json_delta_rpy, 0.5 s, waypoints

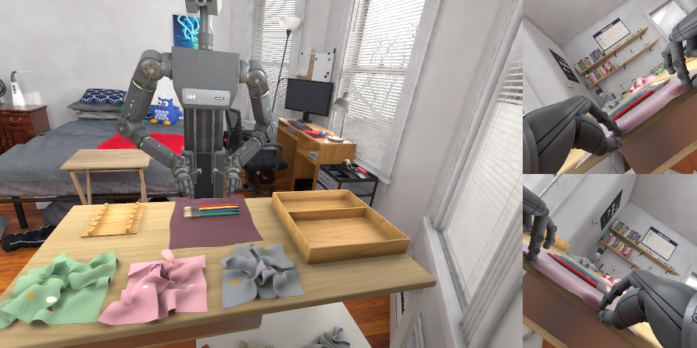R 315 -72 7, 63 18 -75, 77 0 64, 16, tips 12 29 105, 20 39 104, 5 76 105, -8 34 55, -17 33 50. L 314 79 6, 63 -17 -75, -76 0 -64, 19, tips 13 -27 105, 20 -40 105, 5 -77 105, -8 -34 56, -18 -32 50. Base. Camera 1273 -71 499, -89 26 -37, 25 96 8

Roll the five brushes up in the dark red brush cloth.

{"right": {"position": {"x": 0.1, "y": 0.0, "z": 0.0}, "grip": 0.00, "thumb": {"thumb_x": 0.4, "thumb_y": 9.9, "thumb_z": -0.4}, "index": {"index_x": -0.1, "index_y": -0.6, "index_z": -0.1}, "middle": {"middle_x": 0.0, "middle_y": -0.3, "middle_z": 0.0}, "ring": {"ring_x": 0.0, "ring_y": -0.1, "ring_z": -0.1}, "little": {"little_x": 0.2, "little_y": 0.0, "little_z": 0.1}}, "left": {"position": {"x": 0.0, "y": -0.1, "z": -0.4}, "grip": 0.12, "thumb": {"thumb_x": -0.1, "thumb_y": -8.7, "thumb_z": -0.2}, "index": {"index_x": -0.5, "index_y": 0.9, "index_z": -0.3}, "middle": {"middle_x": 0.0, "middle_y": 0.5, "middle_z": 0.5}, "ring": {"ring_x": 0.0, "ring_y": -0.1, "ring_z": 0.2}, "little": {"little_x": 0.3, "little_y": 0.0, "little_z": -0.1}}, "base": {"forward": -0.1, "left": 0.0, "turn_left": 0.0}}
